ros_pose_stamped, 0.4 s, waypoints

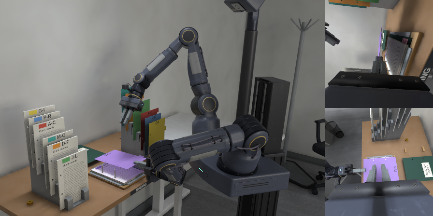R 447 -265 265, 47 38 -80, 62 -78 0, 14. L 401 -172 84, 62 -78 -5, -3 4 -100, 0. Base. Camera 718 1175 746, -29 -92 -27, -95 29 4
right_pose: {position: {x: 0.4465, y: -0.2650, z: 0.2648}, orientation: {x: -0.895, y: -0.313, z: -0.300, w: 0.106}}
right_gripper: {position: 0.0140}
left_pose: {position: {x: 0.4011, y: -0.1715, z: 0.0836}, orientation: {x: -0.239, y: 0.683, z: -0.652, w: 0.226}}
left_gripper: {position: 0.0000}
base: {forward: 0.0000, left: 0.0000, turn_left: 0.000}

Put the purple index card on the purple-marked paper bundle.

right_pose: {position: {x: 0.4788, y: -0.2603, z: 0.2779}, orientation: {x: -0.893, y: -0.312, z: -0.306, w: 0.109}}
right_gripper: {position: 0.0180}
left_pose: {position: {x: 0.4090, y: -0.1655, z: 0.0827}, orientation: {x: -0.238, y: 0.683, z: -0.653, w: 0.226}}
left_gripper: {position: 0.0005}
